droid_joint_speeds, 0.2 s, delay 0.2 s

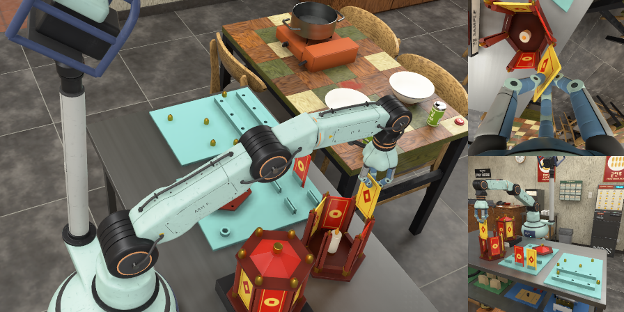R joints 6 50 37 1 84 -2, 681 -71 1123, 8 -1 -100, 99 -7 8, 0, tips 0 -9 146, 5 4 146, -6 4 146. Torso joints 312. Base. Camera -242 -743 2186, 40 60 -69, 87 -49 8

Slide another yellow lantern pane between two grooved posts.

[-0.01, 0.39, -0.48, -0.01, 0.28, 0.01, 0.95, 0.000, 0.000, 0.000, 0.000, 0.000, 0.000, 0.000, 0.000, 0.000, 0.000, 0.000, 0.000, 0.00]
